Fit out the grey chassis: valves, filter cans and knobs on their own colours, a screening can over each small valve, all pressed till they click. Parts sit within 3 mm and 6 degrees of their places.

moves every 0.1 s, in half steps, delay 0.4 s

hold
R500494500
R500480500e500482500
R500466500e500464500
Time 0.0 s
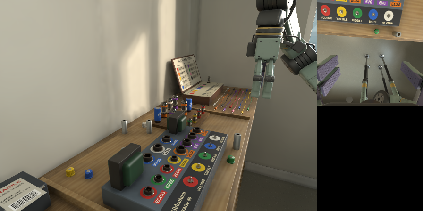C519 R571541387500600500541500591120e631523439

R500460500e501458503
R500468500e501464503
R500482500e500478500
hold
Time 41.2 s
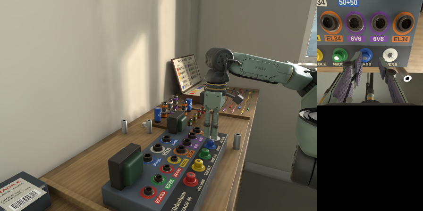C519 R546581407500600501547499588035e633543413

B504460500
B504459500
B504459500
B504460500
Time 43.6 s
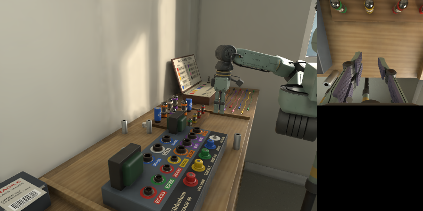C519 R569580465500600500547500588035e655543470

R392488516e399472517
R391490516e399480512
R391492516
R392492516
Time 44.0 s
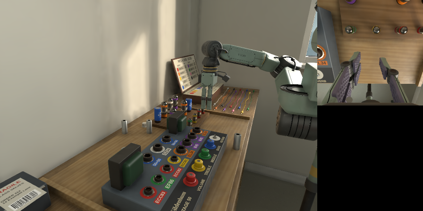C519 R552576467501600500547500588041e639537476

R391492516
R391494516
R392498516
R392504516
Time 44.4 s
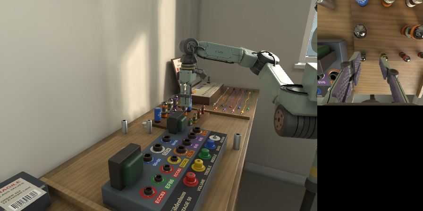C519 R529574471501600500547500588041e616533479

R397516516
R399532517
R417556514
R439572510
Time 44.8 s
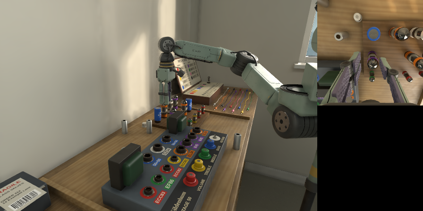C519 R505572474501600500547500588041e592532477

R466574507
R488568503
R497552503
R499534502
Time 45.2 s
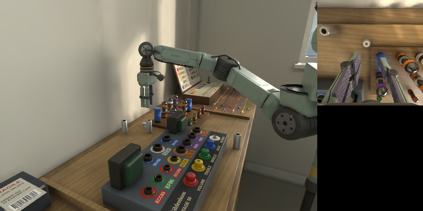C519 R484579477501600500547500588041e572538472

R502514501
R503506499
hold
hold
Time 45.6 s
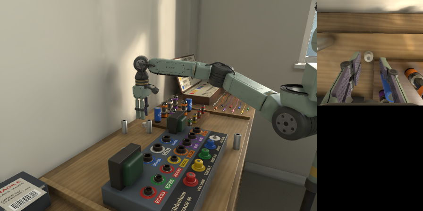C519 R479593478501600500547500588041e569545473

R498514499
R495528496
R497534497
R499530497
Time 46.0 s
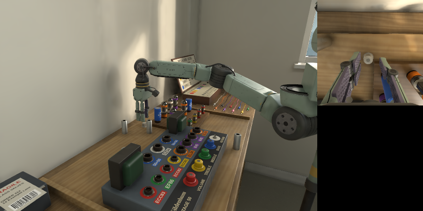C519 R480595478500600500547499588041e569546474

R500520500
R500512500
hold
hold
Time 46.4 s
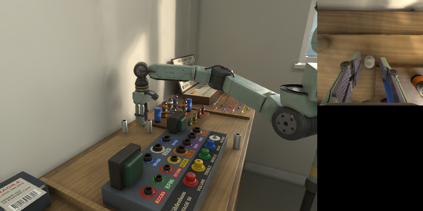C519 R479600478500600500547500588041e569548474

R500500500500500500460
hold
hold
hold
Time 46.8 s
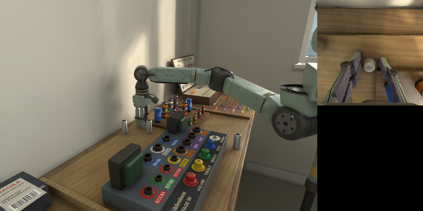C519 R479603478500600500547500588041e569549475

hold
hold
hold
hold
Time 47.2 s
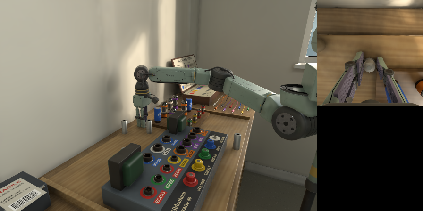C519 R479603478500600500547500588025e569549475

R500498500
R500486500
R500468500
R501442498
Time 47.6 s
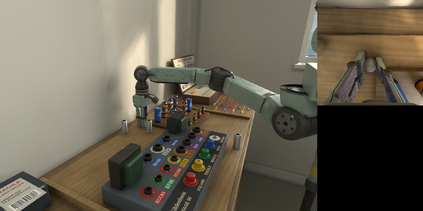C519 R479603478500600500547500588023e569549475

R504420495
R519410486
R535410474e528446495
R551426459
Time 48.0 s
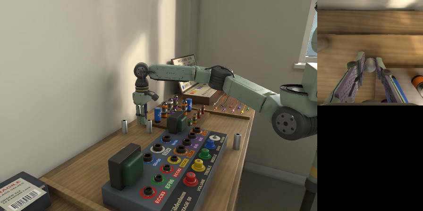C519 R479599478500600500547500588022e569548474

R562440448
R573458442
R579468439
R580478437
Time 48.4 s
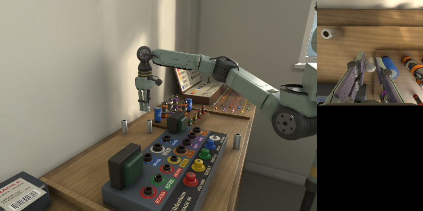C519 R485579473500600501547499588022e572538472

R581484435
R581486435
R581486435e561480500
R583488436
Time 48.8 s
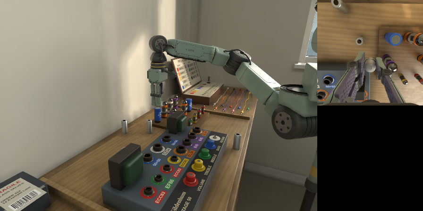C519 R500570460499600501547499588022e586530475

R581488435
R581490435e536516512
R581494435e531522514
R581506435e534512506
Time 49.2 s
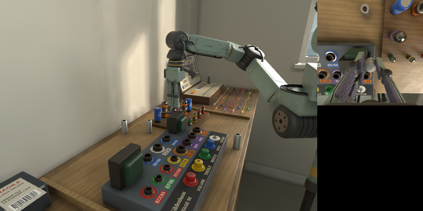C519 R518567446499600501547499588022e600526476

R577516438e539504502
R568536445e536508503
R554554456
R534562471
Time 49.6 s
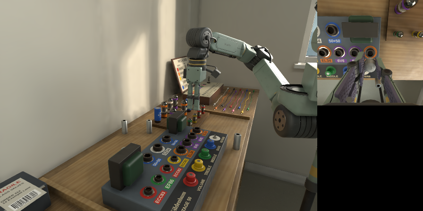C519 R536565432499600501547499588022e610527477

R516558488
R506546496
R501530498
R501514498
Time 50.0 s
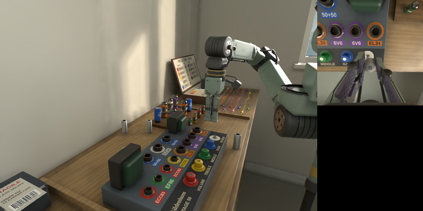C519 R549574421500600501547499588022e617529477

hold
hold
hold
R497504497
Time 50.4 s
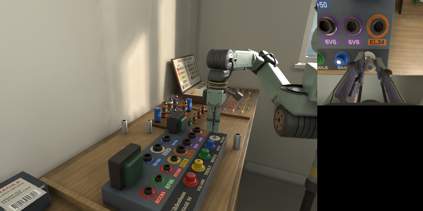C519 R551583420500600500547499588022e618533479

R494510493
R496514494
R501514498e503498499
R502514501
R500516500
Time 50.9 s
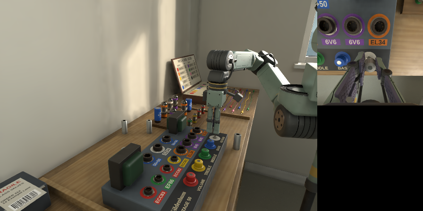C519 R550584419500600500547500588022e617533479

R500518500
R500516500
R500520500
R500524500
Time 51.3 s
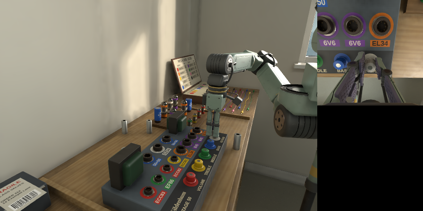C519 R550587419500600500547500588022e617533479

R502524501
hold
hold
hold
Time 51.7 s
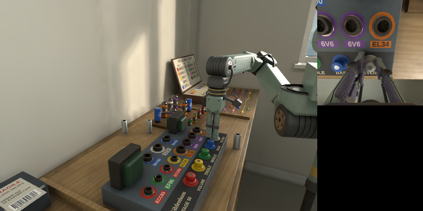C519 R550588419500600500547500588022e616534480

R502510501
R502500501
R502498501
R502498501500500500512
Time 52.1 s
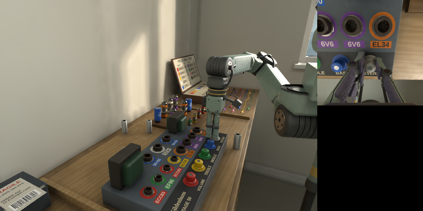C519 R550589419500600500547500588022e617534480

hold
hold
hold
R498496499
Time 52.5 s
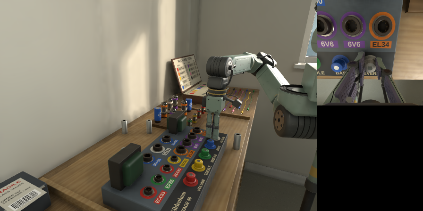C519 R550589419500600500547500588022e617534480

R498484499
R499468502
R498446510
R492430523500502500503e509478489
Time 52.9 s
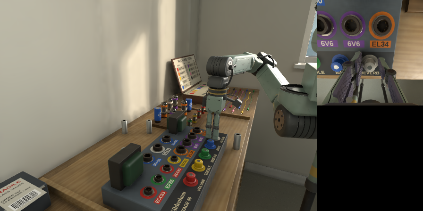C519 R550588419500600500547500588034e617534480

R483432543e510484491
R475444563501500498500e507498499
R468466582e506514507
R465488594e505520509
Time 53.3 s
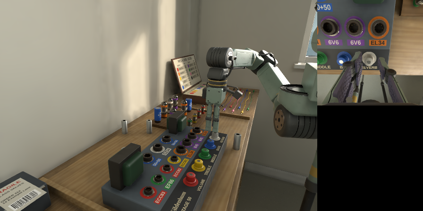C519 R550579420499600500547500588034e617533479

R464504598
R464514598
R466526592e500524509
R470536583e509500500
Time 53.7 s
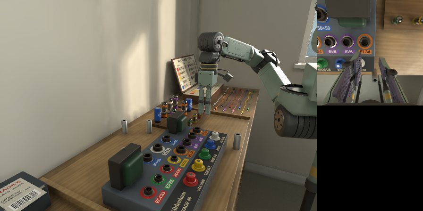C519 R544569435500600500547500588037e619532479

R479542558e512496499
R487546534e507510503
R494542515e504520506
R498530504e505514504
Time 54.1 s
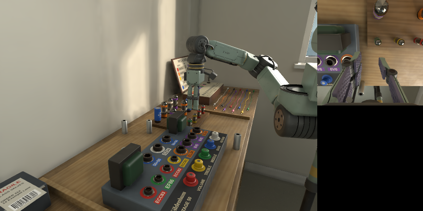C519 R537573456501600499547500588037e619538481

R500514500e504506502
Re502502501
hold
hold
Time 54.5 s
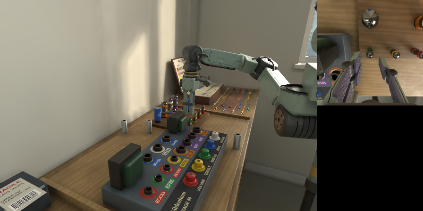C519 R534581462501600500547500588037e620539481

R501522498
R501544498
R500550500
R500546500
R500534500
